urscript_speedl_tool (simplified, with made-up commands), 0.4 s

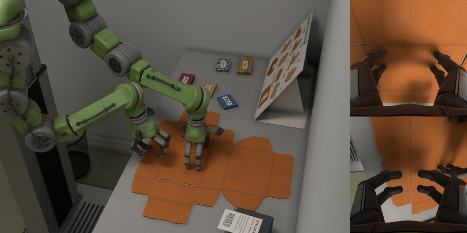R -121 1203 1221, 27 96 -7, 93 -27 -26, 29, tips 18 -20 129, 18 26 131, -18 25 131, -18 -21 129. L 27 1237 1243, 1 100 0, -29 0 -96, 106, tips 18 61 146, 18 -61 146, -18 -61 146, -18 61 146. Base. Camera 1253, -3 65 76, 100 4 0

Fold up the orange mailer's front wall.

right: speedl(in_tool([-0.055, 0.094, -0.022, 0.06, -0.01, -0.01]), a=5)
right: rq_move(185)
right: set_thumb([0.000, -0.003, 0.001])
right: set_index([0.000, 0.000, 0.000])
right: set_middle([0.000, 0.000, 0.000])
right: set_ring([0.000, -0.003, 0.000])
left: speedl(in_tool([0.000, 0.000, 0.000, 0.00, 0.00, 0.00]), a=5)
left: rq_move(44)
left: set_thumb([0.000, 0.000, 0.000])
left: set_index([0.000, 0.000, 0.000])
left: set_middle([0.000, 0.000, 0.000])
left: set_ring([0.000, 0.000, 0.000])
set_base([0.000, 0.000, 0.000])
